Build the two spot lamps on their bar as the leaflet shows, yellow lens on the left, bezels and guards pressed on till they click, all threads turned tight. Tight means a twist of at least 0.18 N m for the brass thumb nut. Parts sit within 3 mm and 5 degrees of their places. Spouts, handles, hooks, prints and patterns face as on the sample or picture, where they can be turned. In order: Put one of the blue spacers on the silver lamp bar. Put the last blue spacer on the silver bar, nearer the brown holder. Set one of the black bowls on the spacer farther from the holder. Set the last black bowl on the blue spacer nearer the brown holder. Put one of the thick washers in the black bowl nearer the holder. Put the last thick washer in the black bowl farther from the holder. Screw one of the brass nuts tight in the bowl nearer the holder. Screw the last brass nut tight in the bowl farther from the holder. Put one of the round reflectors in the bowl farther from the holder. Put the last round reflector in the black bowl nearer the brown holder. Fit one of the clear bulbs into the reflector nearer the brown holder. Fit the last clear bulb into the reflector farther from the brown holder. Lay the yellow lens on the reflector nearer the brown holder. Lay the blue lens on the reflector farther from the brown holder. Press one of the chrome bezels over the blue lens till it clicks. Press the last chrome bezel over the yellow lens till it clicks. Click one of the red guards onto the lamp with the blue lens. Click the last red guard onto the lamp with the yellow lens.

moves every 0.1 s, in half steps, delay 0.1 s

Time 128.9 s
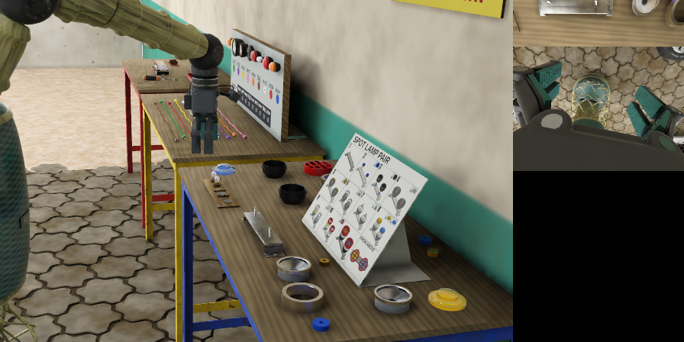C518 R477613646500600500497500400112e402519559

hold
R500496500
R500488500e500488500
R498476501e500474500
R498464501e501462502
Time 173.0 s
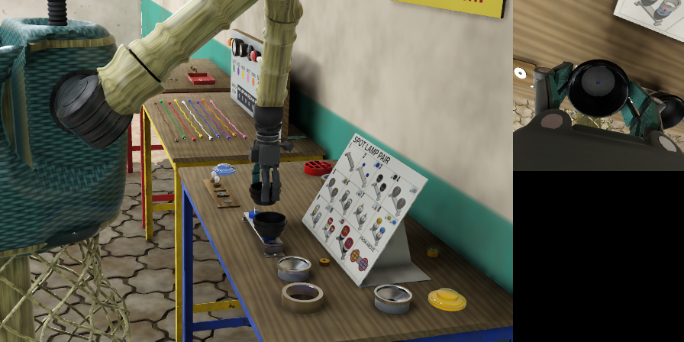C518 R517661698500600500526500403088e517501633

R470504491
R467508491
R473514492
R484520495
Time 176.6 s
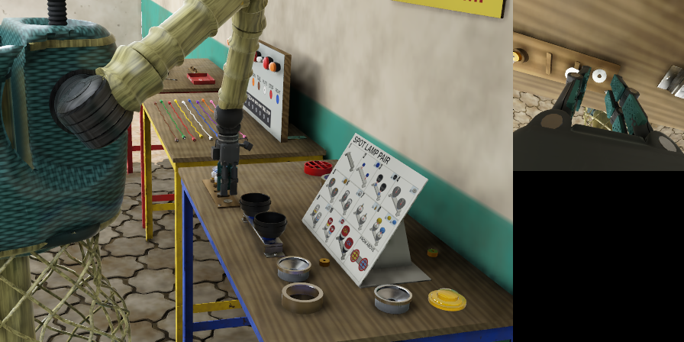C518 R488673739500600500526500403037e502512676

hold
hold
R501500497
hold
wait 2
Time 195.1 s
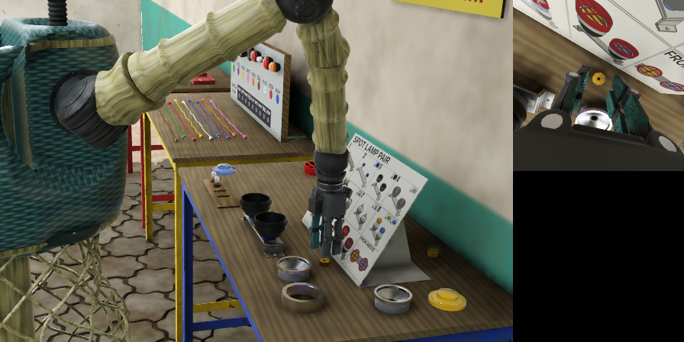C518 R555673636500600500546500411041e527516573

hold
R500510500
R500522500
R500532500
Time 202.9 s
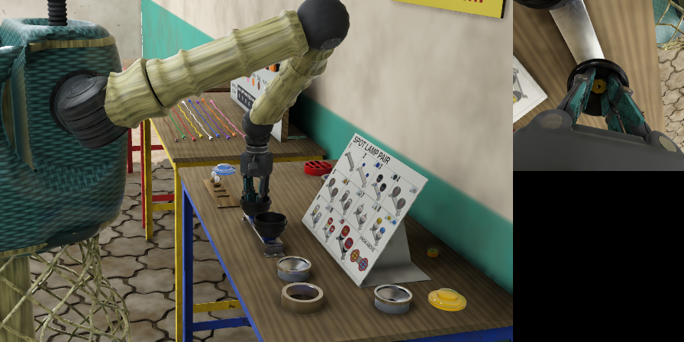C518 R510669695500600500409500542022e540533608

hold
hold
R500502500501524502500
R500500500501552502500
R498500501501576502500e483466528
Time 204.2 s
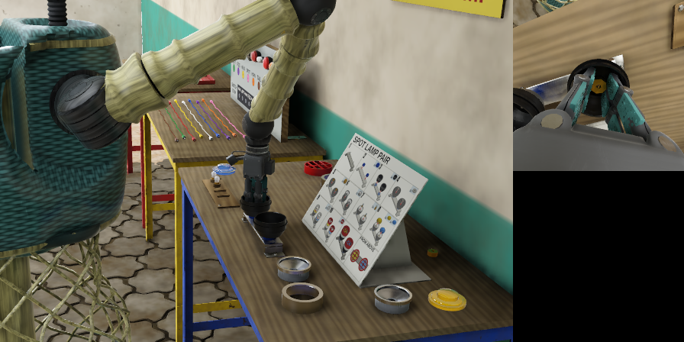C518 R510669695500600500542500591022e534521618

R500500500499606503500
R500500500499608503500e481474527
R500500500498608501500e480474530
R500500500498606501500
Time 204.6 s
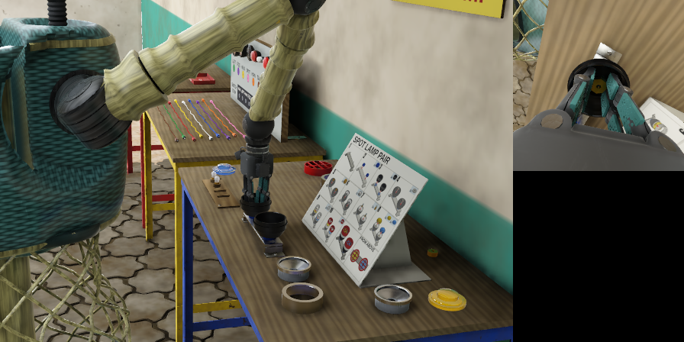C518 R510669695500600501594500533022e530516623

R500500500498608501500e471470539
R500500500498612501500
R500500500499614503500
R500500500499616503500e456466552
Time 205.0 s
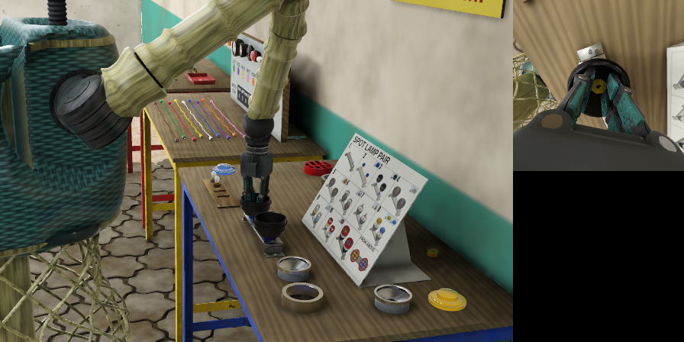C518 R511669696500600501589500454022e524509631

R500500500498616501500
R500500500498616501500e446468564
R500500500498618501500
R500500500497618502500
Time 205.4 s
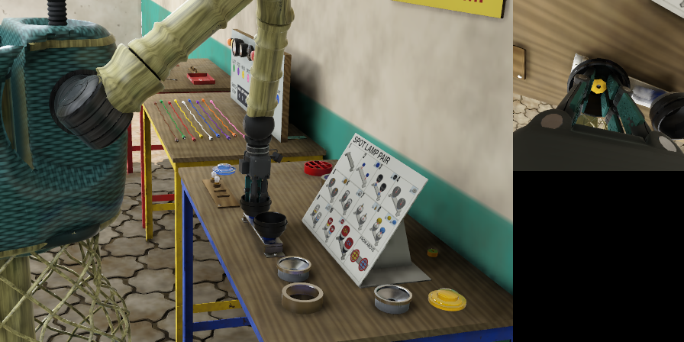C518 R511668696500600501522501403022e513502644

R499500498497618502500e446480560
R499500498497618499500
R499500498497606499500e454488549
R499500498497584499500
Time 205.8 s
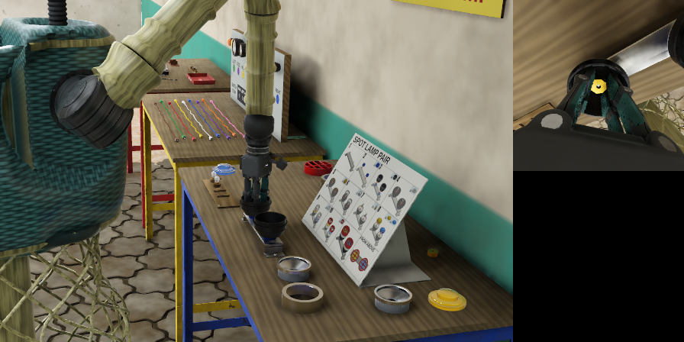C518 R511668696500600501440501420022e501497657

R499500498498554501500
R499500498498524501500
R499500498498506501500
hold
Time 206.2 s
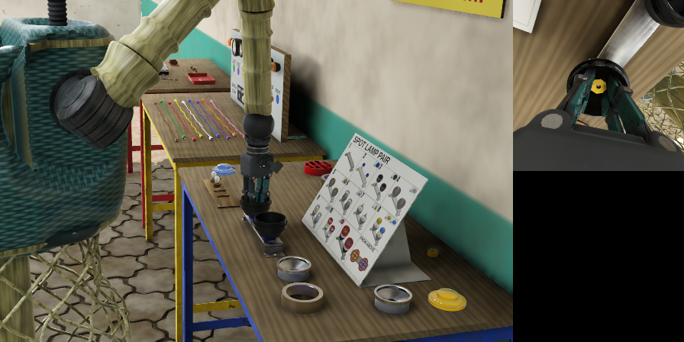C518 R511668696500600501416501445022e497496662

hold
R499498498498486501510
R500494500498468501507
R500494500500434500500
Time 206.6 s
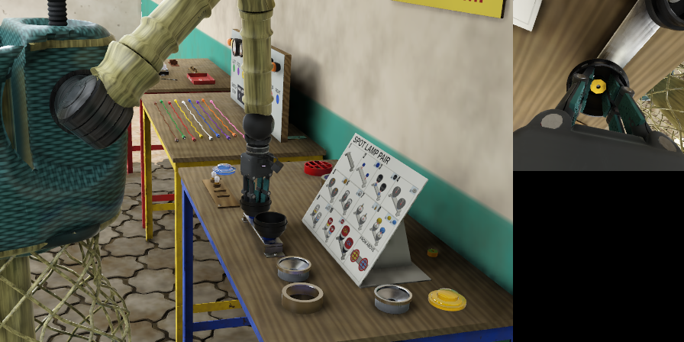C518 R511668696500600500420500440032e497496662

R500498500500402500500e542510456
R500500500500386500500
R500500500502384499500e556520439
R500500500502384499500
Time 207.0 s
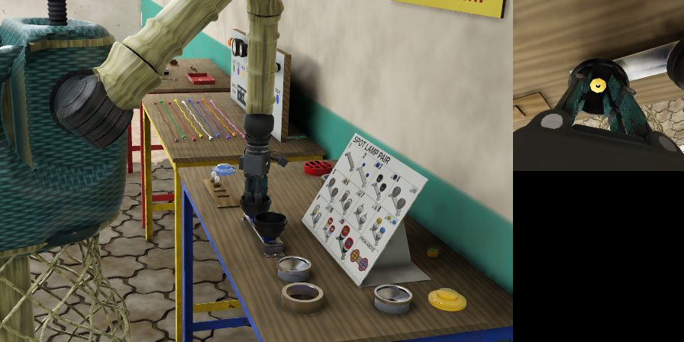C518 R511668696500600500479500402029e504497653

R498500501502384499500
R501498502500386500500e561536432
R500500500500386500500e560540430
R500500500502386499500e552540437
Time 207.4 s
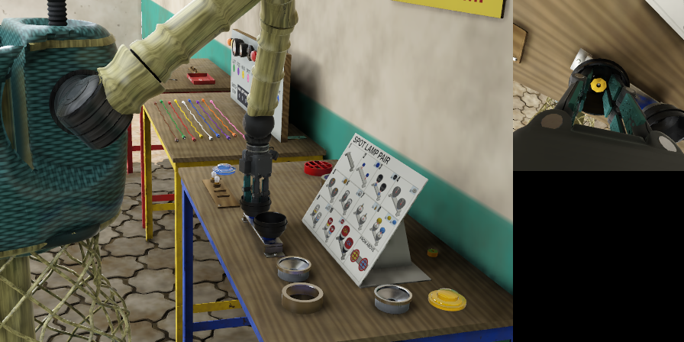C518 R511668696500600500561500420029e516503640

R498500501502390499500
R498498501502390499500e538536454
R498500501501390497500e536536457
R500500500501392497500
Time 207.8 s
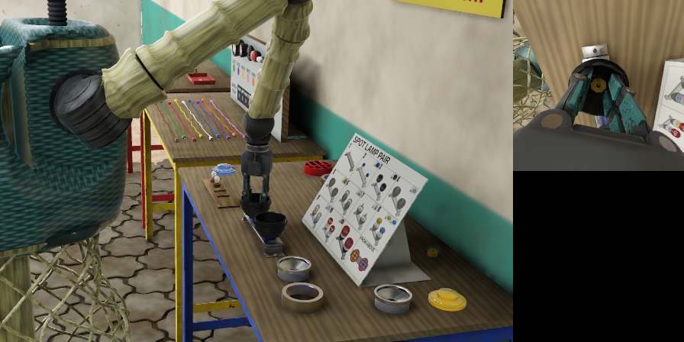C518 R511668696500600500600500491029e526512627

R500500500500394500500e525530468
R498498501500396500500e523530467
R497502499500396500500e521528472
R500500500501394497500e517526477
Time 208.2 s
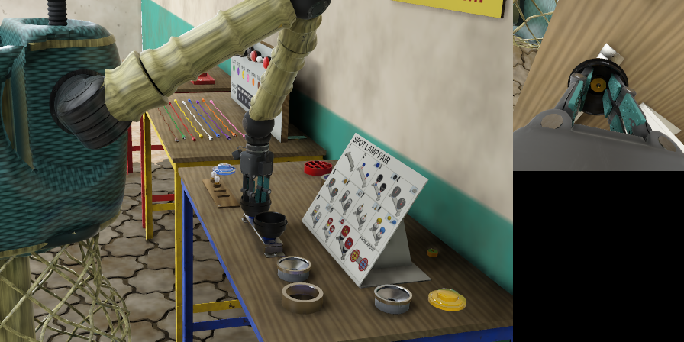C518 R510668695500600500576500565029e532518620

R500500500501394497500
R497500499500396500500e513522479
R498500501500396500500e515524478
R500500500502394499500
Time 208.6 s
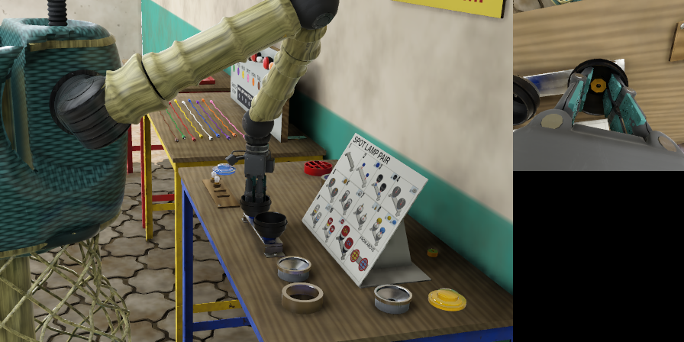C518 R510668695500600500508500600029e535523615

R500500500502394499500e512518484
R498500501499396498500e512520484
R500500500499396498500
R500500500502394499500e508516486
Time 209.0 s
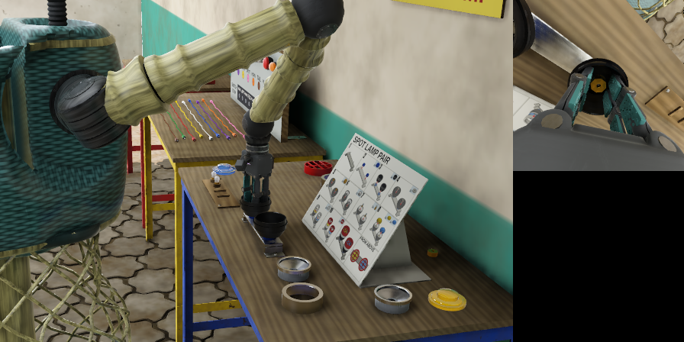C518 R510668695500600500436500577029e538527612

R499500498502406499500
R499502498499426498490e506512494
R498502501499454498500
R499502503500480500500
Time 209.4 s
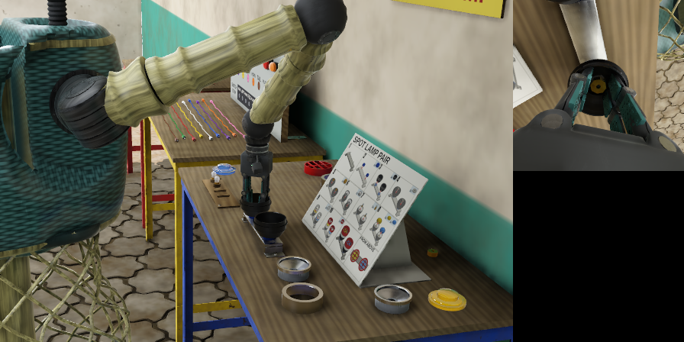C518 R510668695500600500403500524025e539530610

R498502501500510500500
R499502498500538500500
R497502499501566502496e482466529
R497502499499590503500
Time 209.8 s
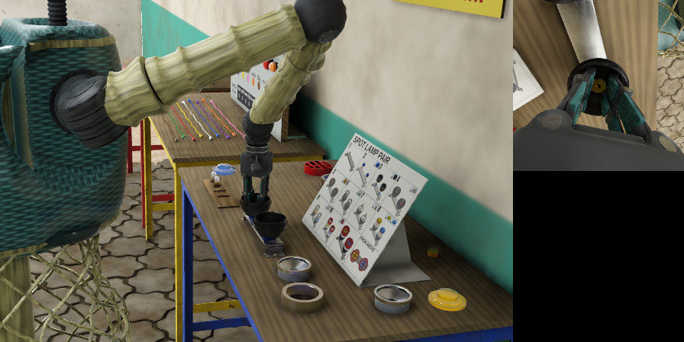C518 R510668695500600500405500532022e539530610

R498502501498604501500
R498502501498608501500
R500502500499608503500
R500502500499608503500e483476523
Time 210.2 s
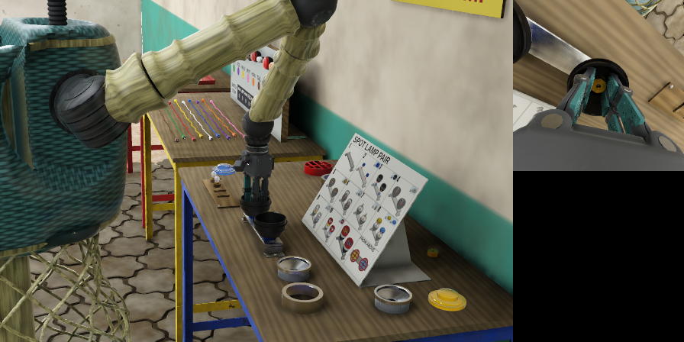C518 R510668695500600500458500591022e534522617

R500502500498608501500e481476524
R500502500498608501500
R500502500498608501500e477472533
R500502500498606501500
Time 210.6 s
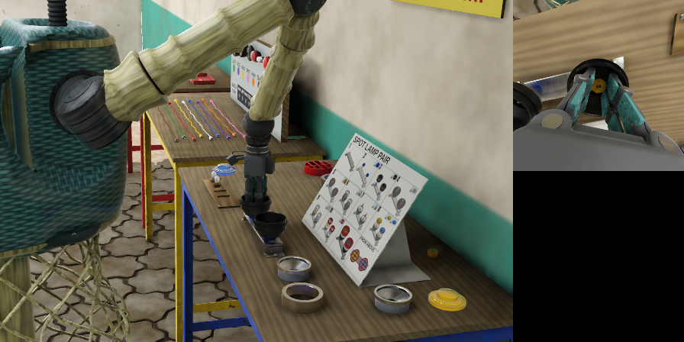C518 R510668695500600500536500593022e530517622

R500502500498606501500e471470539
R500502500498610501500
R499502498498612501500e461466549
R497502499498612501500
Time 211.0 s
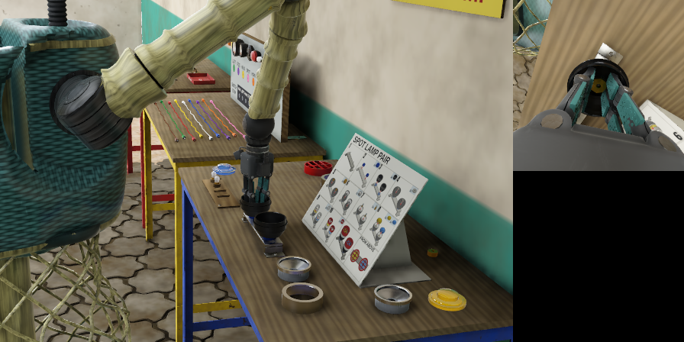C518 R511668696500600501592500539022e524510630

R499502498498612501500
R499502498497612502500e450468562
R499502498497612502500
R499502498498612501500e447474561
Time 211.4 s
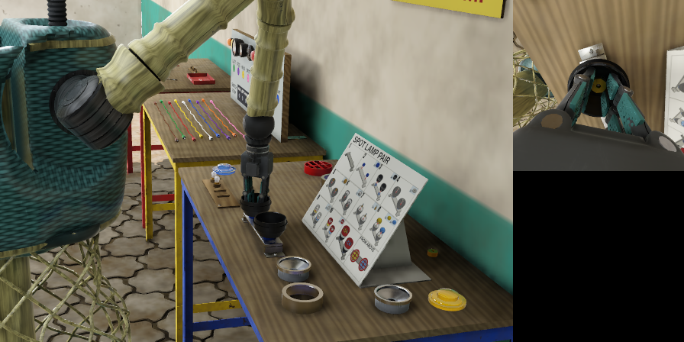C518 R511668696500600500591500458022e514502643

R499502498498612501500
R499502498497612502500
R499502498497610502500
R499502498497612499500
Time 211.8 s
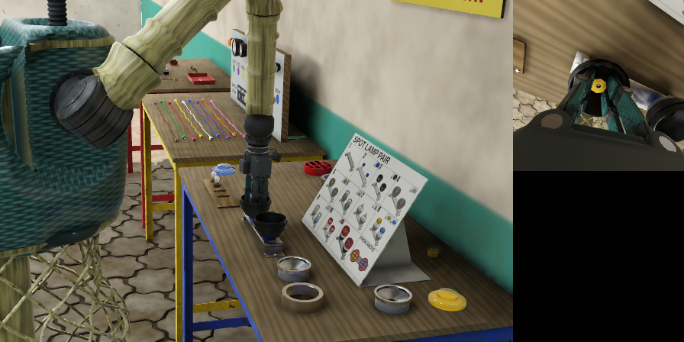C518 R511668696499600501530501405022e503497655

R499502498497612499500e455492548
R499502498496612500500
R501502497497612502500
R501502497498612501500
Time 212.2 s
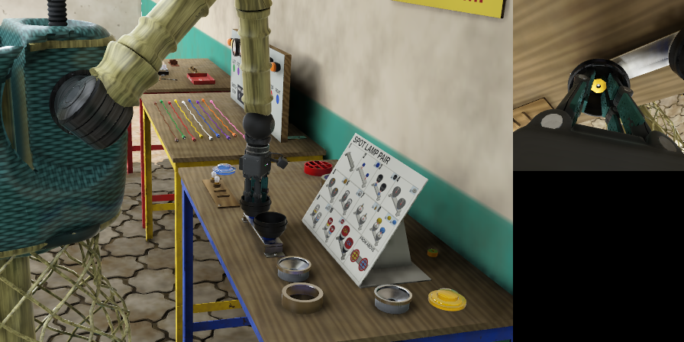C518 R511668696500600500450500414022e494495664

R501502497497606499500e470498533
R501502497497586499500
R501502497497560499500
R501502497498532501500
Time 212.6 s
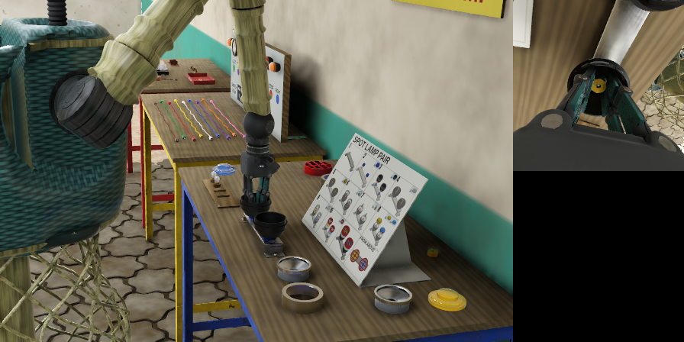C518 R511668696500600501406500467022e489495670

hold
hold
R501498497498486501510
R501496497500468500507
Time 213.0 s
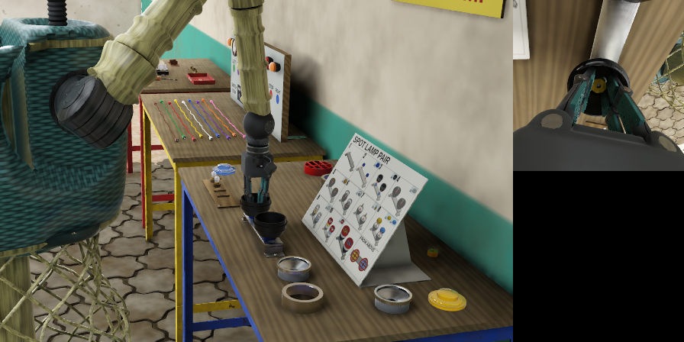C518 R511668696500600501403500475022e488495671

R500496500500434500500
R498498501500402500500e527502474
R498500501500386500500
R500500500502384499500
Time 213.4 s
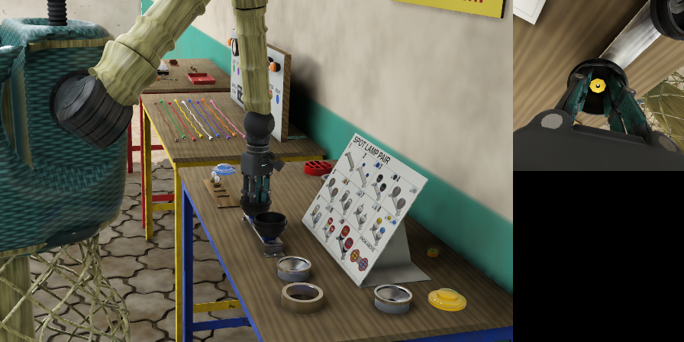C518 R511668696500600500431500427029e491495667

R498500501502386499500e539506460
R498500501500386500500
R500500500500384500500
R500500500502384499500
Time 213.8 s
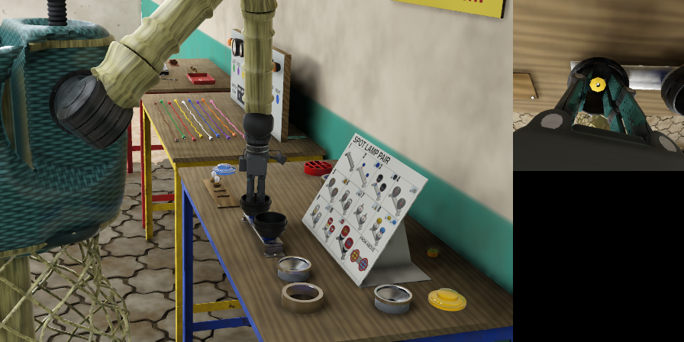C518 R511668696500600500510500401029e499496659

R498498501502386499500e553518443
R498498501502386499500
R500500500502386499500
R500500500500386500500
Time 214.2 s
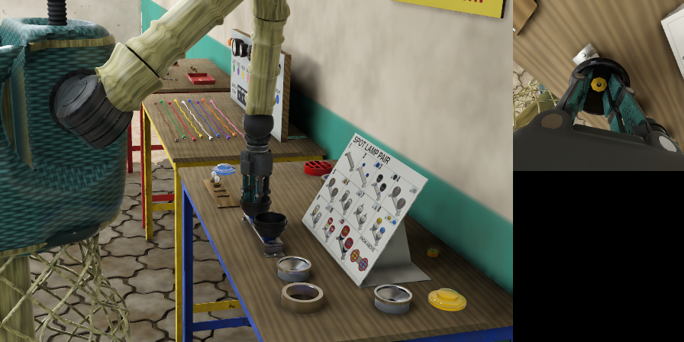C518 R511668695500600500582500443029e510500647

R498500501500384500500e561542432
R501500502502384499500
R500500500502388499500e547540444
R498500501502390499500
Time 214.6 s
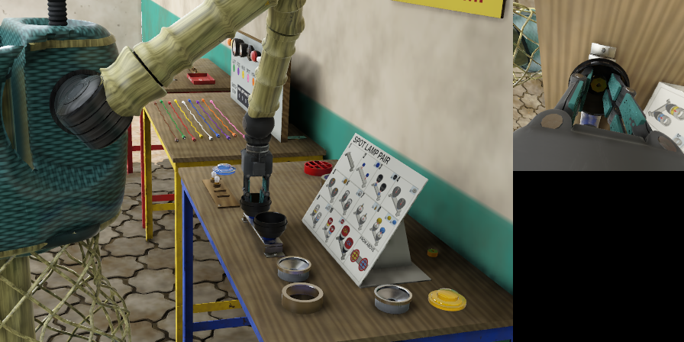C518 R511668696500600500597500525029e522507633

R498500501502392499500e533536457
R500500500501394497500e529534461
R500500500499394498500
R500500500500394500500e523528471
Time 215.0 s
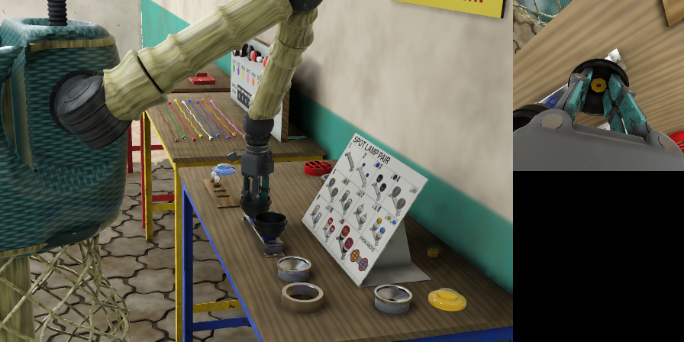C518 R510668695500600500549500587029e529515623

R498500501500396500500e523528471
R498500501502396499500
R500500500502394499500e515522478
R499500498501394497500e514524476
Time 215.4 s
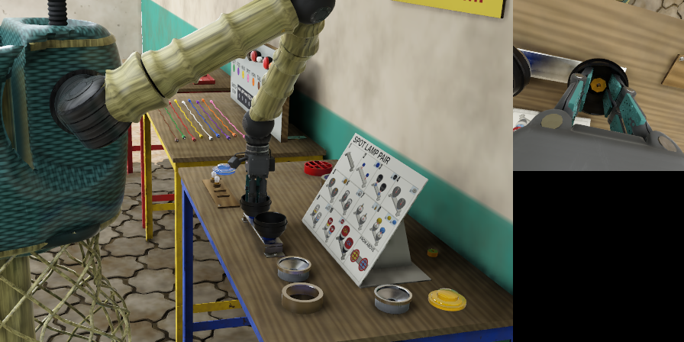C518 R510668695500600500473500596029e533521618

R500500500501400497500
R500502500500418500500e511518487
R498502501500440500489
R498502501500466500500
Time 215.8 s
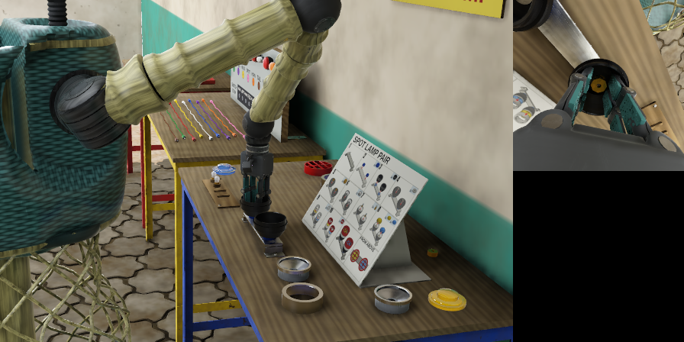C518 R510668695500600500419500559029e536525614

R498502501500494500500
R498500501500526500500e500500500
R500500500500554500500
R500500500498580501500
